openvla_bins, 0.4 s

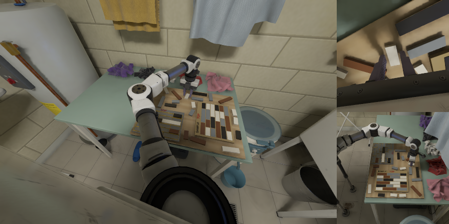R 132 -121 776, 0 66 75, 90 32 -28, 32. Base. Camera 1320, 0 -65 -76

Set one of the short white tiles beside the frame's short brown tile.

128 130 129 128 128 128 1 128 128 128
